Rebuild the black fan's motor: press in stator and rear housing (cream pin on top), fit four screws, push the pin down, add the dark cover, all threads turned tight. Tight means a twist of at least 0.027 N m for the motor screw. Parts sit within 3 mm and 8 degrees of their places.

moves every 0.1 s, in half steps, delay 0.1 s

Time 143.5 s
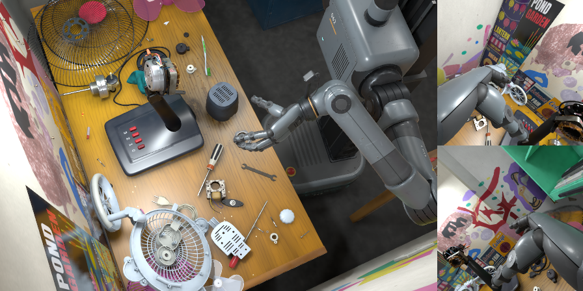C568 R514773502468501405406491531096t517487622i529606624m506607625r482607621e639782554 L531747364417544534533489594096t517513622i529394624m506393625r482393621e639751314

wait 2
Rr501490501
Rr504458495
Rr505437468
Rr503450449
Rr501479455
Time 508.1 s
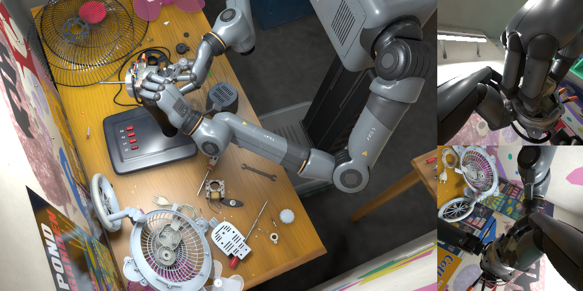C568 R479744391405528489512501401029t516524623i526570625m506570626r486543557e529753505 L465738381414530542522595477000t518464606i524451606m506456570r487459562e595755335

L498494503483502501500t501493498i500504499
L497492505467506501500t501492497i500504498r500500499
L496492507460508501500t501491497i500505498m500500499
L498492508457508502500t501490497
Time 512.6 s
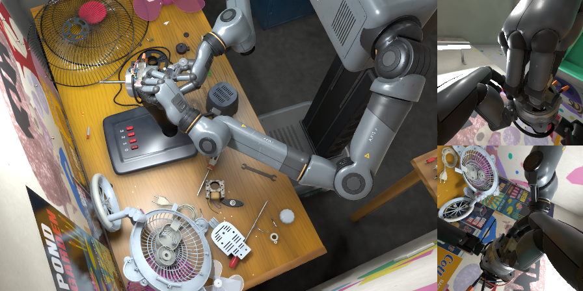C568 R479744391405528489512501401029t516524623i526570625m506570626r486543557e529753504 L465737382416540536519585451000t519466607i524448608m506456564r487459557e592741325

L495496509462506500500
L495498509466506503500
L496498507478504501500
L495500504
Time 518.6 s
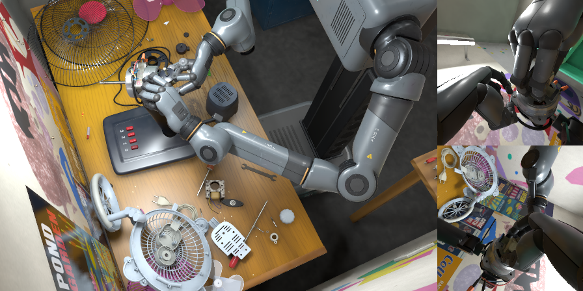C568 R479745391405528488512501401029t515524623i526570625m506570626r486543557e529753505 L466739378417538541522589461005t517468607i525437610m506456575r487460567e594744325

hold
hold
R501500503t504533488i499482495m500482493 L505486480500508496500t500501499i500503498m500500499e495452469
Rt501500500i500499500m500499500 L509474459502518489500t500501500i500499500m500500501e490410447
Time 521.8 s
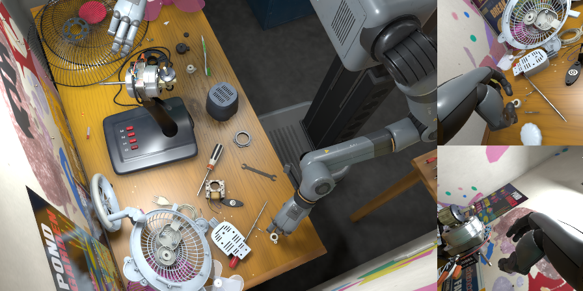C568 R448730403466575444496439421049t517514623i526579625m506579625r487540566e523749500 L563830317500600499556501583005t517469607i525439609m506456575r487460567e656764375

R470582472479504473500 L502532501
R485554467
R496524476
R498508492
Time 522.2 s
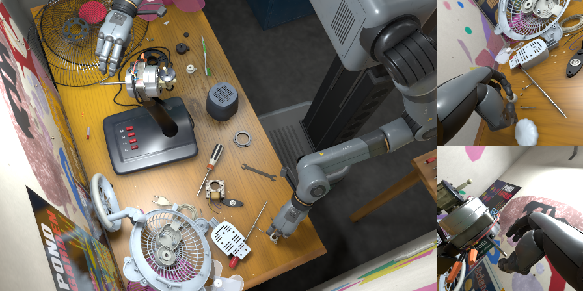C568 R443742398474573437487433427049t517514623i526579625m506579625r487540566e525752495 L563835317501600499555500583005t517469607i525439609m506456575r487460567e654765376

R500500500500500500500 L500500500
hold
R500500500t500502500i500498500m500497499
R497510489500498500500t500508500i499492500m500491499 L500508507500496500500
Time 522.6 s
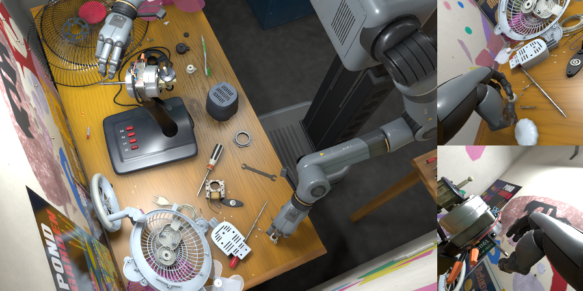C568 R443742398474573437487433427048t517515623i526579625m506579625r487540566e525752494 L563835317501600499555500583005t517469607i525439609m506456575r487460567e654765376

R494518480t500512500i499488500m500488500 L500518516500490500500
R490522478500498500500t500511500i499489500m500489500 L499522513
R491520480t500507500i500495500m500495500 L499522506
R494516482t500502500i500497500m500498500 L500524500
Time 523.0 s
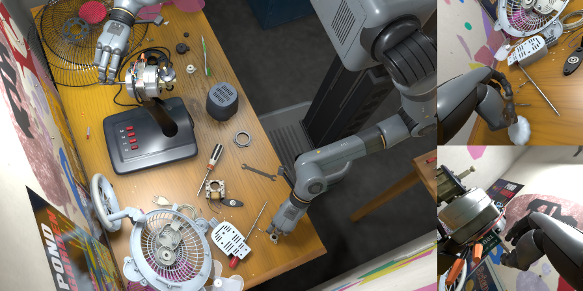C568 R441747393475573437488433427023t517527623i525566625m506566624r487540566e524752491 L563839319501600499552500586005t517469607i525439609m506456575r487460567e652767380

R497514486t500499500i500499500 L500524500
R500508493t500507499i500495499m500495499r500500499 L503516499
Rt500500501i500499500m500499500r500500501 L502506501
Rt500506499i500497499m500497499r500501500
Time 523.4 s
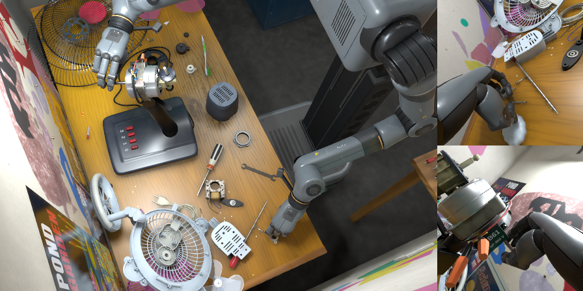C568 R441749391475573437488433427017t517530623i525563624m506563624r487540566e524752489 L564842319501600499552500586005t517469607i525439609m506456575r487460567e651767380

Rt500499500i500502500m500502500r500500501
Rt500499500
Ri500502501m500502501
R498500499
L498500499
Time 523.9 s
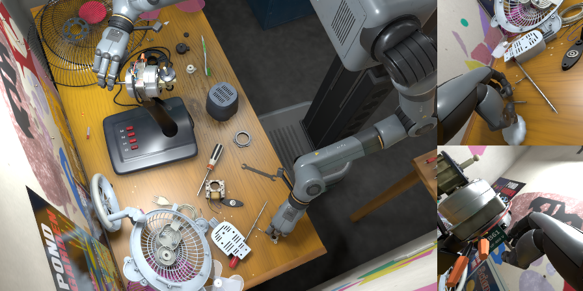C568 R441749391475573437488433427020t517529623i525565625m506565625r487540567e524751489 L564842319501600499552500586005t517469607i525439609m506456575r487460567e651767380

hold
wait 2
Rt500505500i499494500m500495500
hold
Ri499494500m500495500
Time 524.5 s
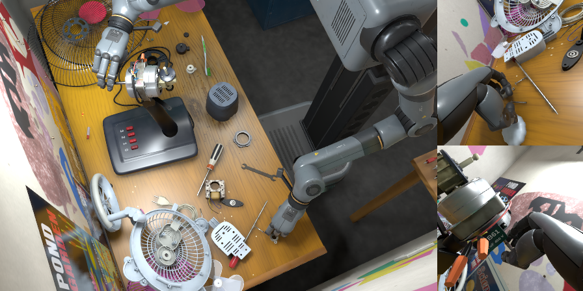C568 R441749391475573437488433427015t517531623i525562625m506563625r487540567e524751489 L563842319501600499552500586005t517469607i525439609m506456575r487460567e651767380

Rt500504500i499494500m500494500
Ri499494499m500499499
R499500502500498500500t500504500i499494499m500500499
Rt500504500i500497499
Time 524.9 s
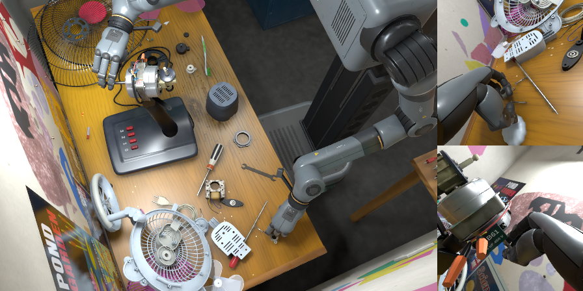C568 R441748391475573437488433427005t517536623i524555625m506559625r487540567e524751489 L563842319501600499552500586005t517469607i525439609m506456575r487460567e651767380

R499500502t500504500i500499500 L500500500
Rt501510496i499494497m500495498r500500499
Rt503522490i499487494m500489495r500500497
Rt504532483i498481491m500484492
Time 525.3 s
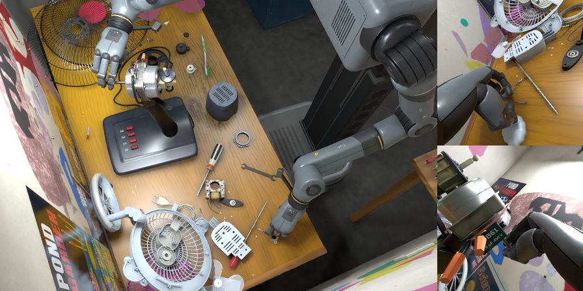C568 R441749391475573436488433427000t517539623i524553624m506558624r487540566e524751489 L563843319501600499552500586005t517469607i525439609m506456575r487460567e651767380

Rm500487493r500500497
Rr500500497
Rt506528485m500492496r500500497
Ri499485493m500491496r500500497
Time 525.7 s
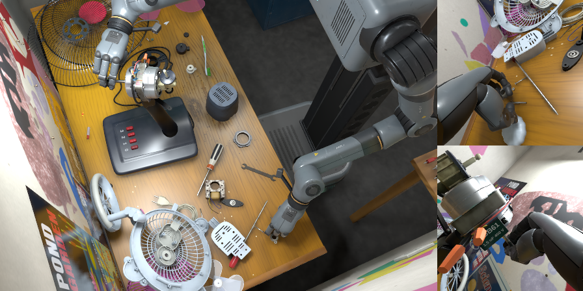C568 R441750391476573437488433427000t516542621i524550623m506552621r487540562e524751489 L563843319501600499552500586005t517469607i525439609m506456575r487460567e651767380

Rt506529485i499484493r500500497
hold
Rt506530484i499483492r500501498
R499496502r500501498
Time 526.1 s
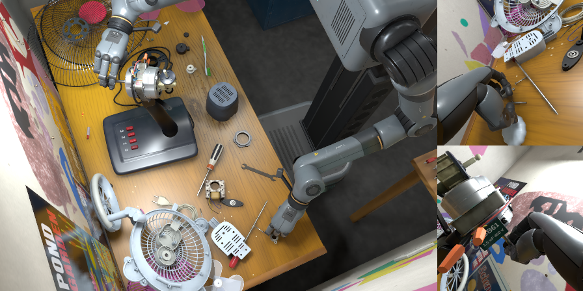C568 R441750391476573436488433427000t516542622i524550624m506551622r487540559e524751489 L563843319501600499552500586005t517469607i525439609m506456575r487460567e651767380

R497500501
R497500501i499482491r500501499
Rm500490494
R499498502r500502499
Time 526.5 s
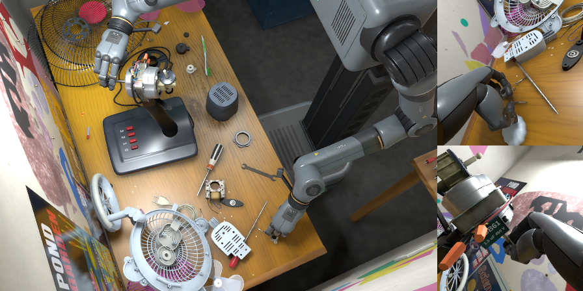C568 R441750391475573436488433427000t516543621i524550624m506550622r487542557e524751489 L563842319501600499552500586005t517469607i525439609m506456575r487460567e651767380

hold
L500500500
L502508501
L502516501501498503500
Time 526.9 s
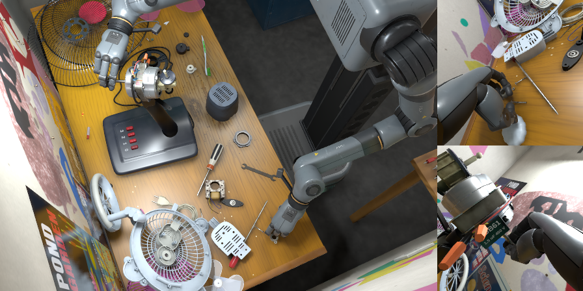C568 R441750391475573436488433427000t516543621i524550624m506550621r486543556e524752489 L563843319501600499552500586005t517469607i525439609m506456575r487460567e651767380

L500518500
L500516500
L502514501
hold
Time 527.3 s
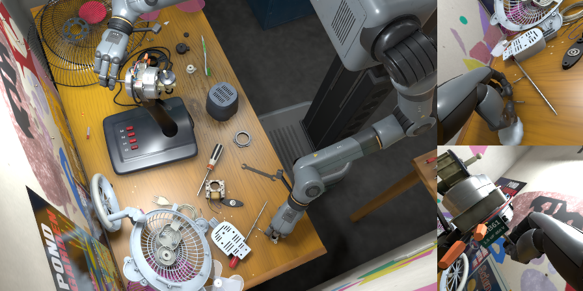C568 R441750391475573436488432427000t516543621i524550624m506550621r486543556e524752489 L563845319500600500551500586004t518468606i525439609m506456575r487460567e649768380

R498498499 Lt500501502
Lt500500501
hold
L502502501
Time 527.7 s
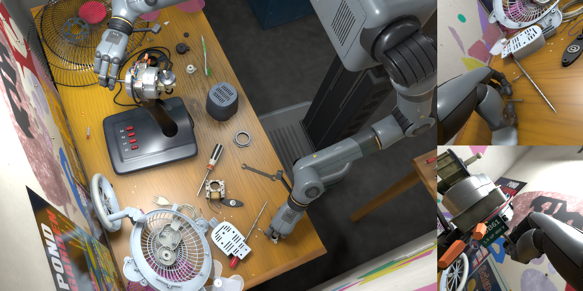C568 R441751391475573436488433427000t516543621i524550624m506550621r486543556e524752489 L563847319500600500551500586005t517469608i525439609m506456575r487460567e649768381

L500504500
L500504500
hold
hold
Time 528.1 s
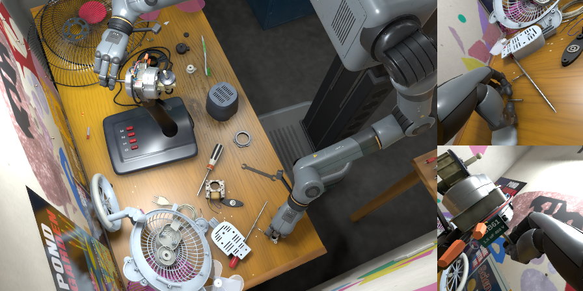C568 R441751391475573436488433427000t516543621i524550624m506550621r486543556e524752489 L563847319500600500551501586004t517468607i525439609m506456575r487460567e649768381

Lt500498500i500503500
Lt500496500i500505500
hold
Lt500497500i500505500
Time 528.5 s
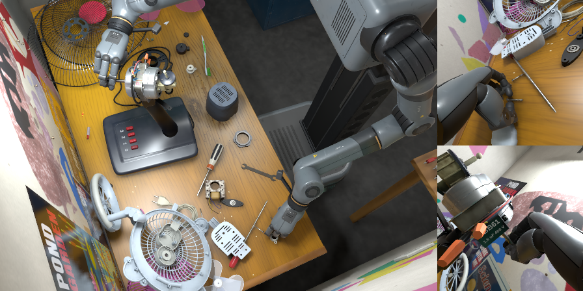C568 R441751391475573436488432427000t516543621i524550624m506550621r486543556e524752489 L563847319500600500551501586000t518466607i525442609m506456575r487460567e649768381

Lt500498500i500505500
Lt500497500i500505500
Li500504500
Lt500497501
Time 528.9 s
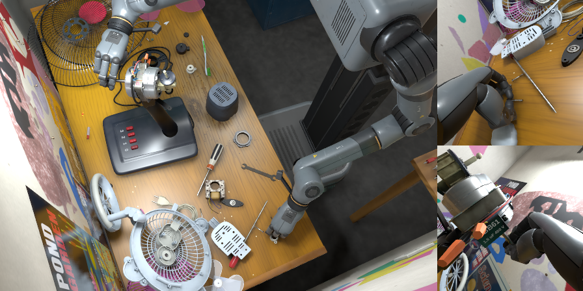C568 R441751391475573436488432427000t516543621i524550624m506550621r486543556e524752489 L563847319500600499551501586000t518463607i524448609m506456575r487460567e649768381

Lt500501500i500501500
Lt500498499i500502498m500500498r500500498
Li500503498m500500497r500500497
Lt501497499m500500497r500500497
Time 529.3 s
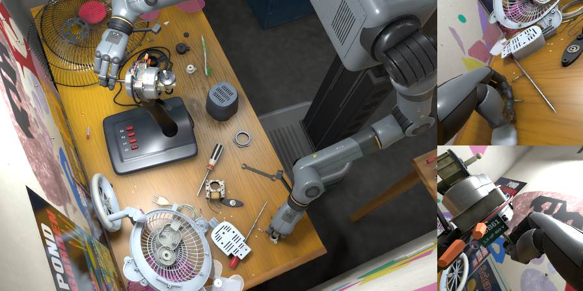C568 R441751391475573436488433427000t516543621i524550624m506550621r486543556e524752489 L563847319500600499551501586000t517462607i524449608m506456573r487460565e649768381

Li500503499m500500497r500500497
Lm500500497r500500497
Lm500500497r500500497
Le504498493
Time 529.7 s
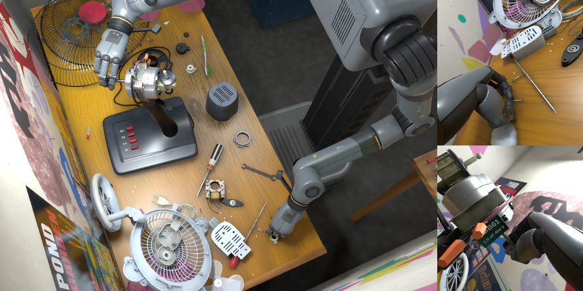C568 R441751391475573436488433427000t516543621i524550624m506550621r486543556e524752489 L563847319500600499551501586000t517462607i524449608m506456569r487460561e649768381

L502500501m500500497r500499498
L502496501
L502490501
L500484500t501497499i500503498m500499499r500499499
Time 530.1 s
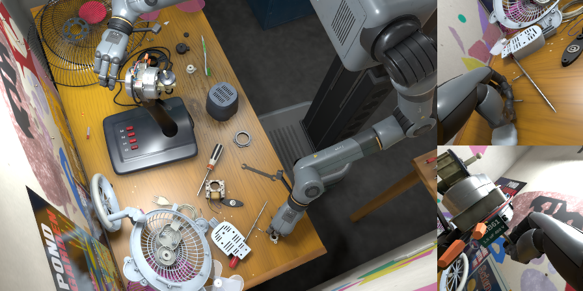C568 R441751391475573436488433427000t516543621i524550624m506549621r486543556e524752489 L564846319500600500551500586000t517462607i524449609m506456566r487459559e650768380

L500480500
L500474500
L500466500
L500462500
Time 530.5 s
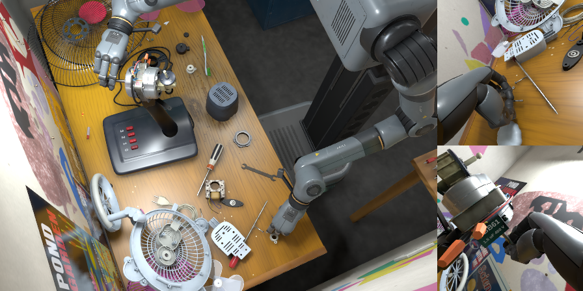C568 R441751391475573436488433427000t516543621i524550624m506549621r486543556e524752489 L563841319500600500551500586000t517462607i524449609m506455565r487458558e652767380

L500476500
hold
L500500500
hold
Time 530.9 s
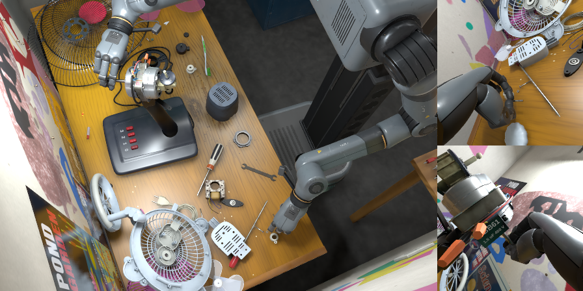C568 R440751391475573436488433427000t516543621i524550624m506549621r486543556e524752489 L564837319500600500551500586000t517462607i524449609m506455565r487458558e653766379

R499498502500502500500 L500494500
R500498504502508501500 L500478500
R502496508502512501500 L497460498503504499500
R502496513502514501500 L485438491513516501500
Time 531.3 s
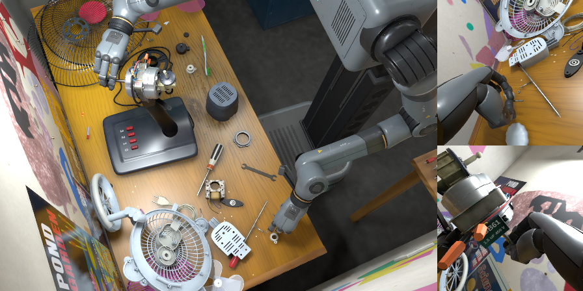C568 R440751392473573438486433427000t516543621i524550624m506550621r486543556e525753490 L563834319500600500551500586000t517462607i524449609m506455565r487458558e654765378

R501496510502514501500 L469420486524530503500
R502496508502514501500 L454406486530544511500
R502496508502514501500 L446400493530552520500
R503496511502514501500 L445398506520552533500
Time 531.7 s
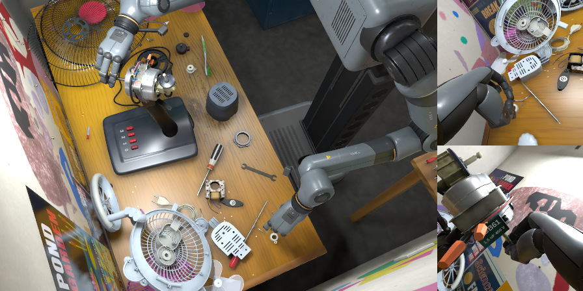C568 R441750394466574442478434428000t516543621i524550624m506550621r486543556e529756491 L556817317497598518571490570000t517462607i524449609m506455565r487458558e657758358

R504496512502514501500 L447398517509548543500
R504496512502514501500 L450400528499542548500
R504496512502514501500 L452406536489536552500
R504496509503514499500 L458414542482530557500
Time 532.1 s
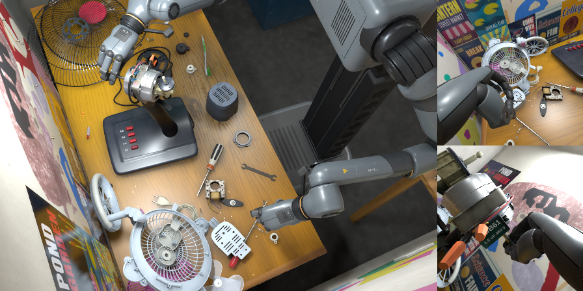C568 R441750396460575447471435430000t516543621i524550624m506550621r486543556e533760490 L544796322475593526590512541000t517462607i524449609m506455565r487458558e662750350

R504496509503514499500 L462418547476526558500
R504496509502514501500 L463422553472518558500
R505496510502514501500 L463428557470514557500
R505494510502514501500 L465430561467510557500
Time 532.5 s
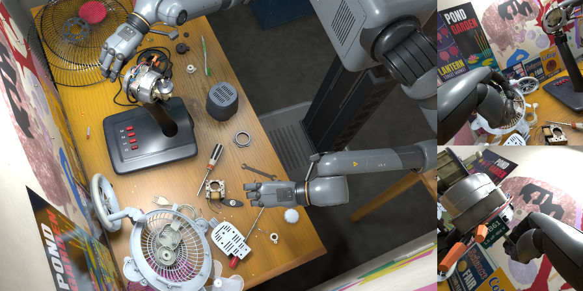C568 R442750398455575453464436432000t516543621i524550624m506550621r486543556e537763487 L534778332442580518582555519000t517462607i524449609m506455565r487458558e666747352

R504494509502514501500 L469434563466506556500
R503496507502508501500 L470436564466502556500
L468436567466500556500
L468438572465496558500
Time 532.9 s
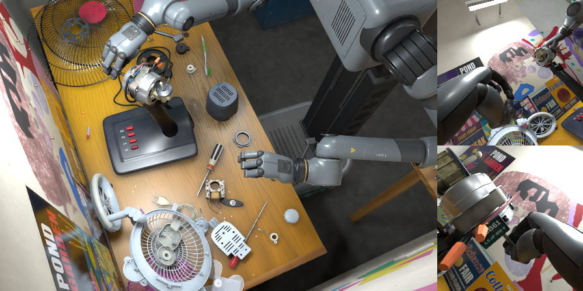C568 R443750399451576457459436435000t516543621i524550624m506549621r486543556e540765485 L526763345415552504552585498000t517462607i524449609m506455565r487458558e666744347

L469438575465494558500
L469438577466490556500
L468438579468486556500
L469438582471480555500
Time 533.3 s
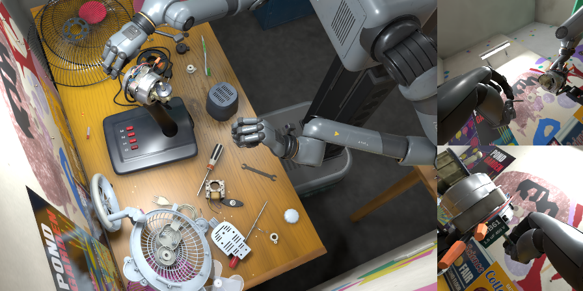C568 R443750399451576457459437434000t516543621i524550624m506549621r486543556e540765485 L519748361401511489514596477000t517462607i524449609m506455565r487458558e655756349

L469434586474476554500e415566532
L469432589478472555500e406564543
L469432589483468551500
L469428589488462547500
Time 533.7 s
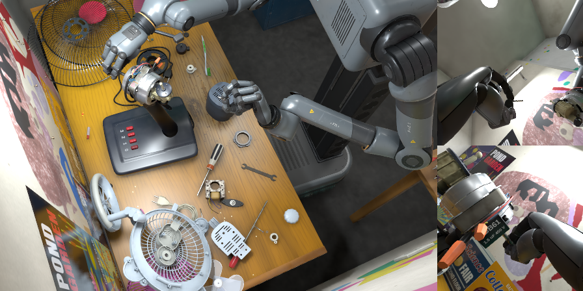C568 R443750399451576457459437434000t516543621i524550624m506549621r486543556e540765485 L513732378409468472481589459000t517462607i524449609m506455565r487458558e635770361

L471426590495456544500e388540584
L471424590502450536500e382524575
L475426583507448527500e383508562
L482438564509456520500e404496550
